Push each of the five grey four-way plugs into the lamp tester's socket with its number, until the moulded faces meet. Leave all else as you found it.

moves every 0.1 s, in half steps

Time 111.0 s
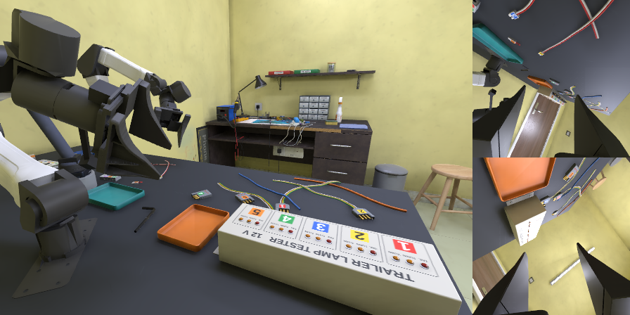C517 R469535345584552515510458590075 L438547443526558423585523547075

R500500500500500500474
R506494498493494505500
R514486496484486513500
R524480494476478521500
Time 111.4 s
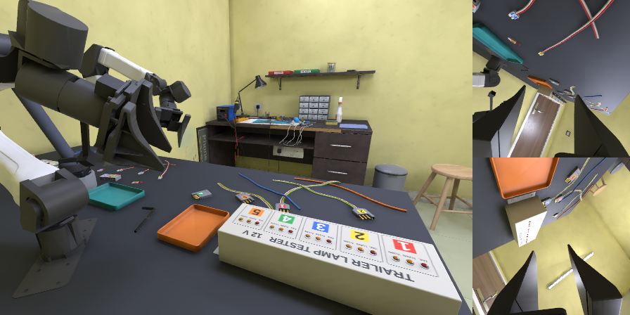C517 R470533345580557516506464593049 L438547443526558423585523547075

R529480496473474522500
R533486495473474522500
R533490497472474521500
R538494497474474520500
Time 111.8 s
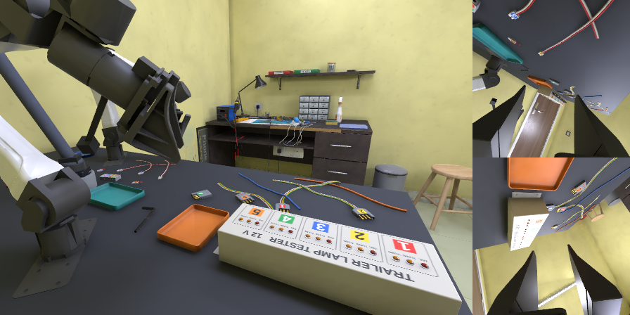C517 R476531344568571519492481598049 L438547443526558423585523547075

R543498495474472520500
R548504495474472522500
R549508497474470520500
R551510502474468520500
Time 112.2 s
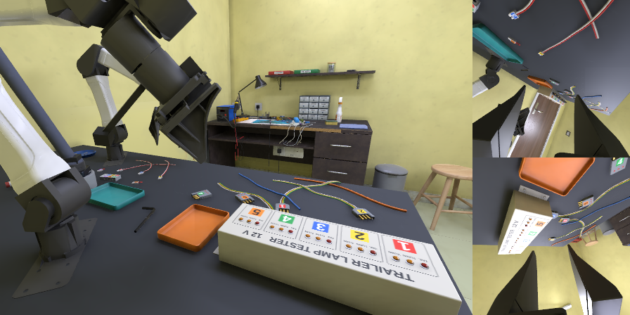C517 R485531344553582519475494597049 L438547443526558423585523547075

R551512507475468517500
R552516510475468517500
R550520511476468519500
R549526512477466518500
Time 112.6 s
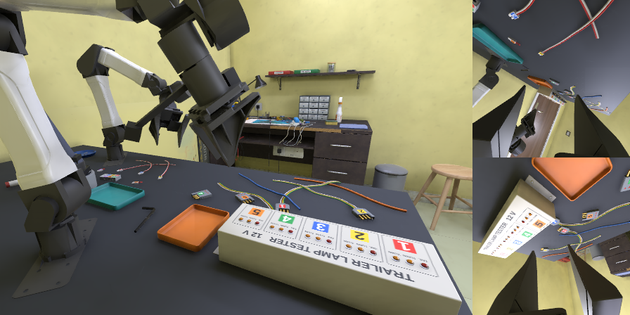C517 R493534345541590516457503590049 L438547443526558423585523547075

R551530513479466518500
R548534516479466518500
R548536521480466519500
R544542522480464519500
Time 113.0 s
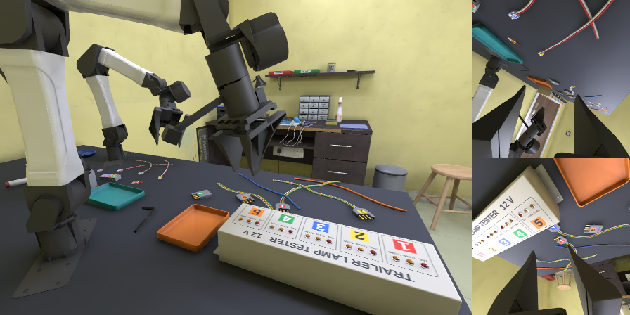C517 R502540348527596512438508578049 L438547443526558423585523547075

R543546525482464519500
R539550525481464517500
R536552524482464519500
R534552523484464518500
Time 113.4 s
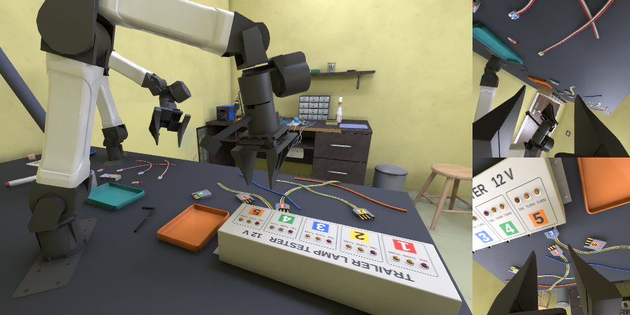C517 R509548353513599505420508560049 L438547443526558423585523547075

R531550522485468515500
R524544520488472514500
R521538519489478511500
R517534519493482509500
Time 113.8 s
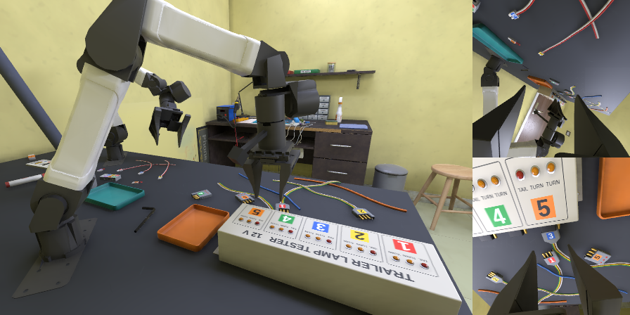C517 R514557357503600498410503543049 L438547443526558423585523547075

R514532518492482508500
R511526515494486507500
R506516508495492504500
R503506503
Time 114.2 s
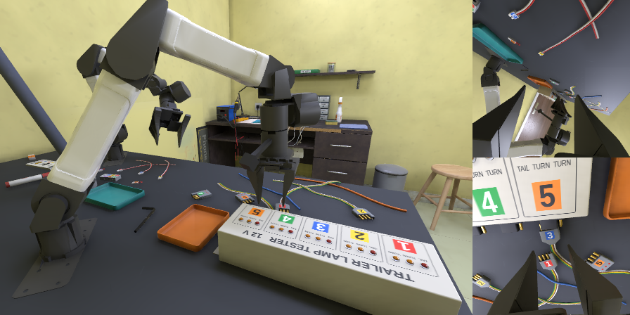C517 R516561359499600495407501536049 L438547443526558423585523547075

hold
R503500501500498500513
R509500501498506494500
R520500502493518488500
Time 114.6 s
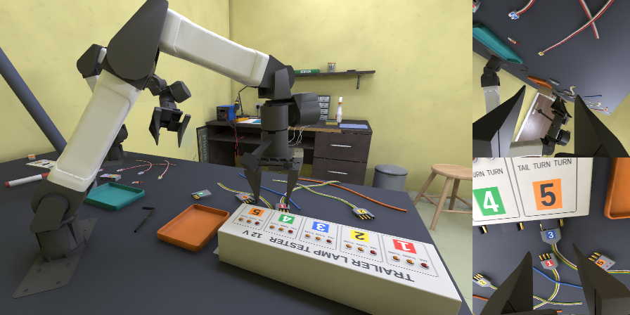C517 R517561359501600494408503538062 L438547443526558423585523547075

R531498502492530482500
R536498502492534477500
R536498502494536476500
R536498502494536476500
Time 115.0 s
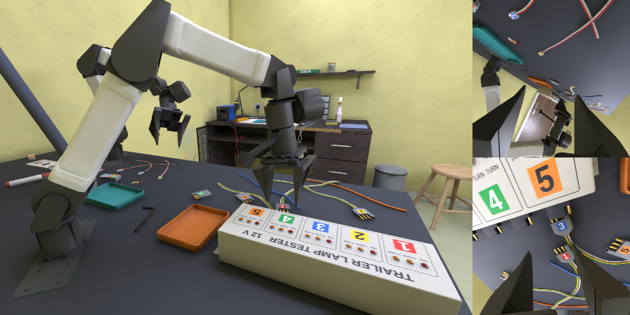C517 R523560359513598488420517557062 L438547443526558423585523547075

R536496502496536476500
R536496502496536476500
R535494505499534477500
R535494505499534477500
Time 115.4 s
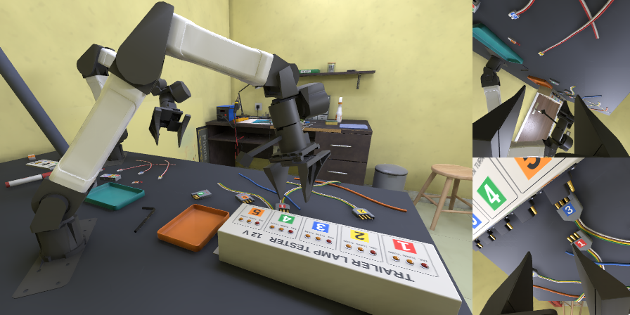C517 R529559359524595482439529573062 L438547443526558423585523547075

R535492505500534474500
R537492506500534474500
R535492507502534473500
R535490507503534472500
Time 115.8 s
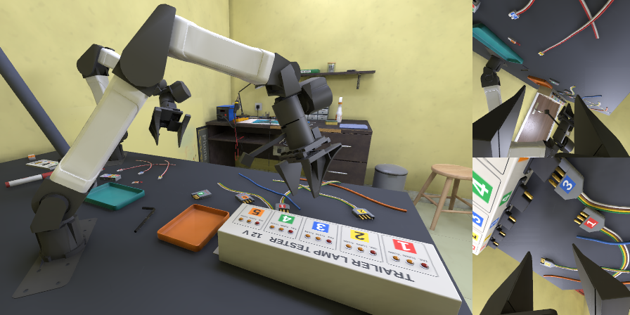C517 R534557360534591477459537584062 L438547443526558423585523547075

R533492506503534472500
R537490506503534472500
R536490509506532473500
R537490510508532473500
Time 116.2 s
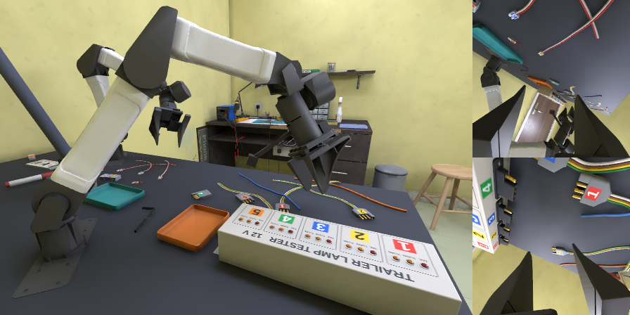C517 R541555361544585470488538592062 L438547443526558423585523547075

R535490511507532471500
R537490510507532471500
R537490506508530473500
R536488504510530472500
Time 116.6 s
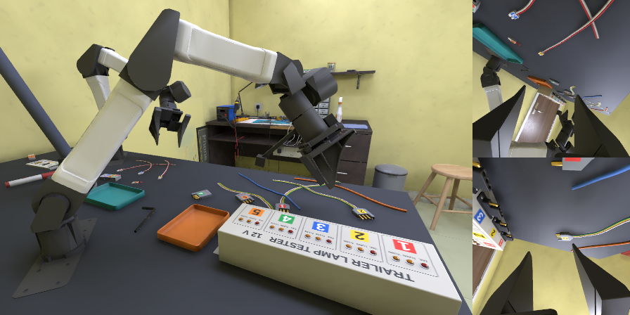C517 R548553362552578465514533593062 L438547443526558423585523547075

R534486509509530470500
R535484507511530469500
R535484507511528469500
R535484507513528470500
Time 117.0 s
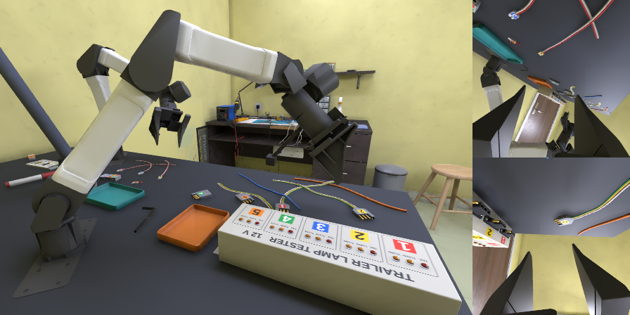C517 R554550363559570459537522590062 L438547443526558423585523547075

R535484507513528470500
R534482507512526471500
R531482506511524474500
R530484505511522474500
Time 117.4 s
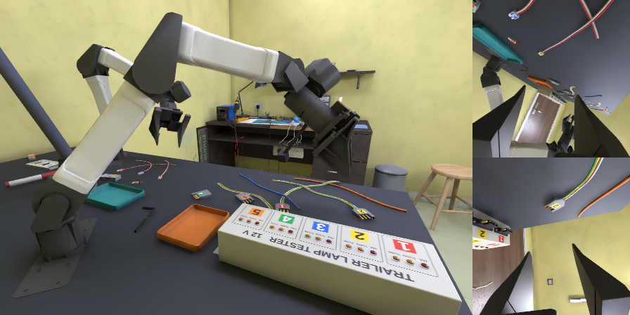C517 R559547364563563455552509585062 L438547443526558423585523547075

R524488505509516481500
hold
hold
R503502501499502498500
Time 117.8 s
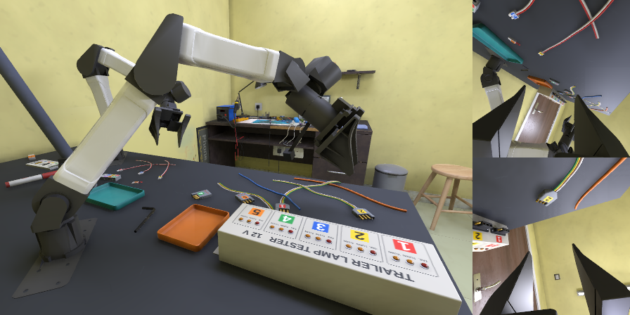C517 R561545364564560453558501581062 L438547443526558423585523547075

hold
hold
R505512502501500502500
R511528500502500504500
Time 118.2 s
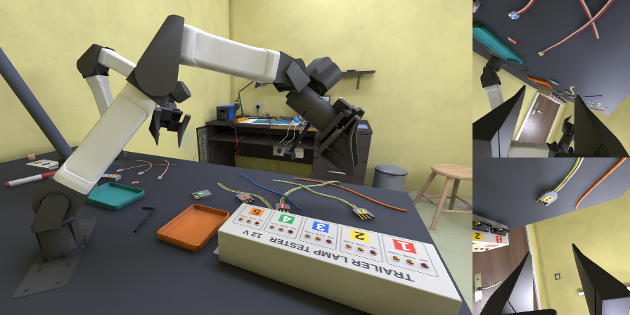C517 R562545364564560452559501581062 L438547443526558423585523547075

R512538503503500507500
R513540499503502507500
R514534496504502505500
R513530495504502505500
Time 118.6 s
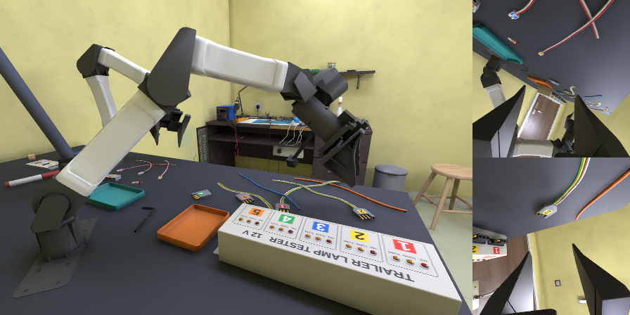C517 R564553364561564453559503581062 L438547443526558423585523547075

R511528495502502506500
R510526498502502506500
R508520499503500503500
R508518499505500502500
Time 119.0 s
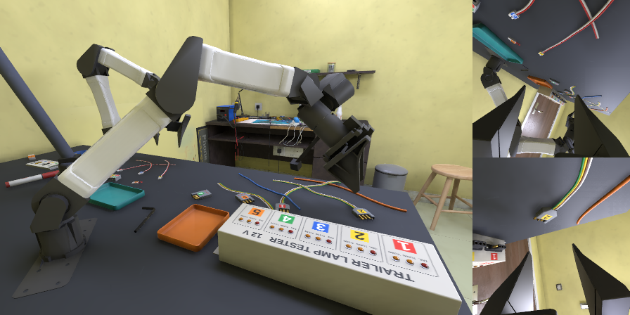C517 R565556363559567454559503580062 L438547443526558423585523547075

R506522498
R502528495502502506500
R503542492501502508500
R505558491502502510500
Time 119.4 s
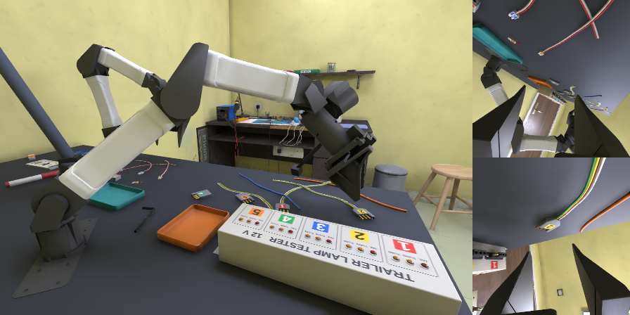C517 R566561363556569454560504580062 L438547443526558423585523547075

R512554493504502505500
R517540495504500500500
R518526497
R513528495502500499500
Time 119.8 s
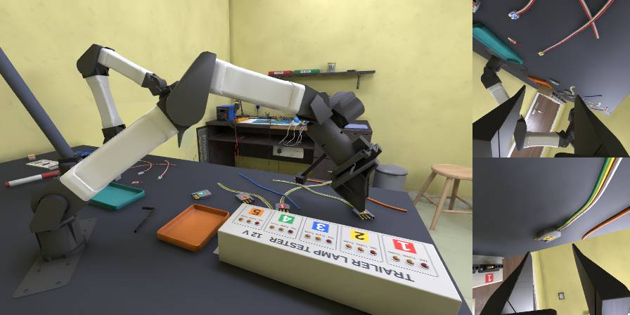C517 R569568362556570455560503580062 L438547443526558423585523547075

R499542492
hold
hold
hold
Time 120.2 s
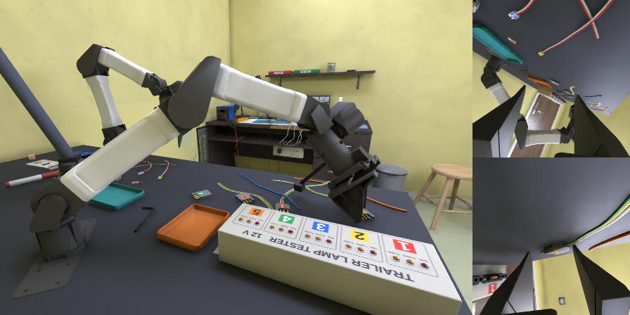C517 R568571361554571455560504580062 L438547443526558423585523547075

R497518499500500504496
hold
R500512496501500502496
hold
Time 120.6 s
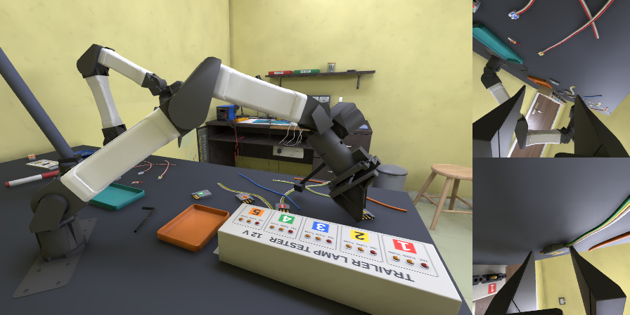C517 R569570361554571455560504580054 L438547443526558423585523547075

R497516499499500503496
R495520498
R498514494500500504496
R496516495500500504500
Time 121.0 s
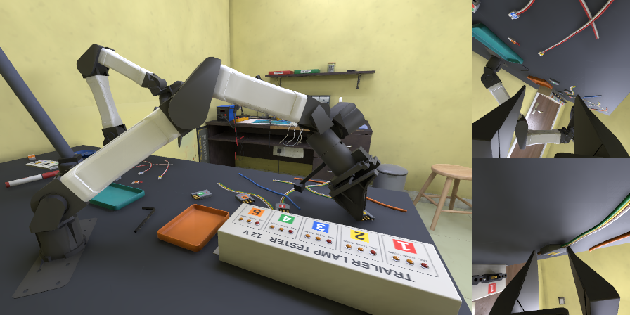C517 R568571361554571455560505580046 L438547443526558423585523547075

R497514499501500502496
hold
R493522499501500506496
hold
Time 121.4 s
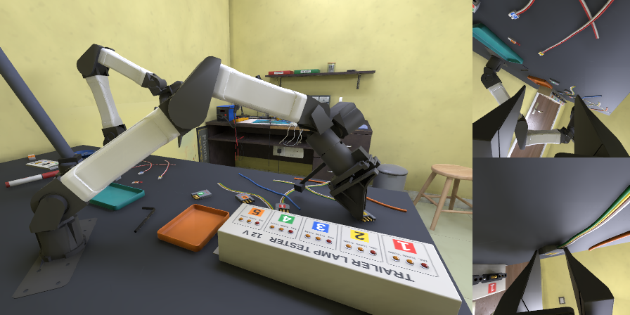C517 R569570361555571455560504580038 L438547443526558423585523547075

R495518498500500504496
hold
hold
R492522497501500506496
R495518498
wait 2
R481498497499506503500
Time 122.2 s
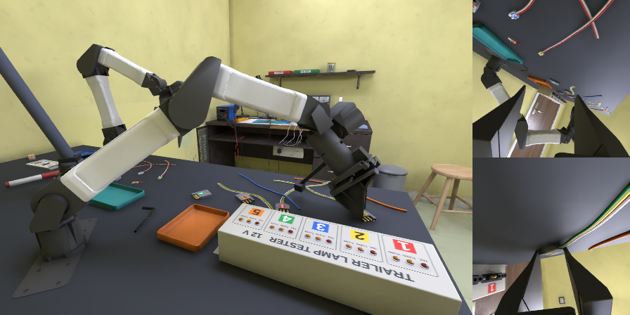C517 R569570361555571455560504580037 L438547443526558423585523547075

R471482497499514503500
R460478489499520503500
R459482491498520501500
R461476495498522496500
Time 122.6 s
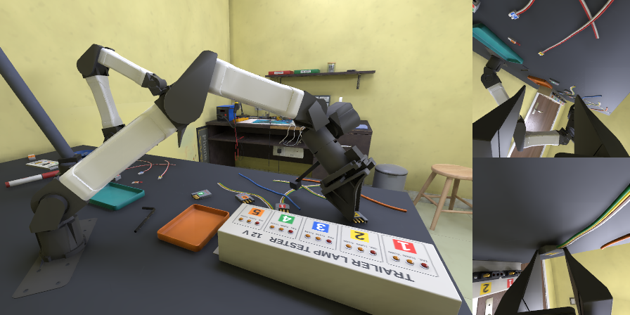C517 R564568360550571450567505574037 L438547443526558423585523547075

R455478495498522496500
R442482492497528499500
R426488484497534499500
R420496482496538500500
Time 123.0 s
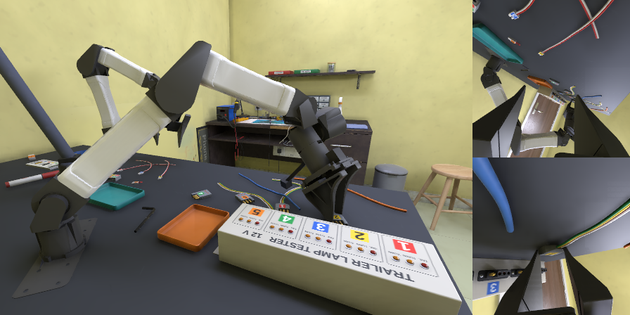C517 R554565359542569441580502559037 L438547443526558423585523547075

R420504480496536502500
R436520482496528506500
R446536481496518510500
R453544485
